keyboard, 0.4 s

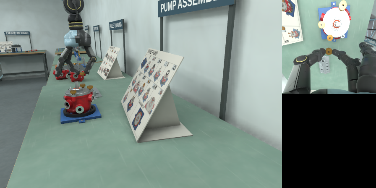R -274 158 941, 2 100 0, -97 2 -23, 19, tips 0 -23 176, 30 100 173, 0 19 178, -30 101 173. Base. Camera 338, -1 28 96, 100 2 0

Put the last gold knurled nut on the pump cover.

> a16 f4 s18 q4 x15
